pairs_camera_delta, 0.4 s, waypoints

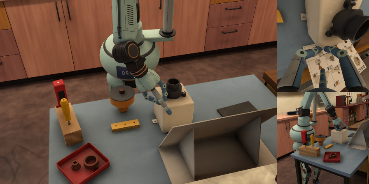R 92 34 1125, 54 69 49, 82 -28 -50, 58, tips 0 -13 147, 12 5 148, -74 43 146. Base. Camera 886, -3 -79 -61

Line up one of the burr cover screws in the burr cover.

position x=+2 y=-7 z=+3 rotation rx=+12.8 ry=+4.3 rz=+10.5 grip=-2 thumb thumb_x=+0 thumb_y=+1 thumb_z=+0 index index_x=-2 index_y=-2 index_z=-1 middle middle_x=+0 middle_y=+0 middle_z=+0 | base forward=+0 left=+0 turn_left=+0.0
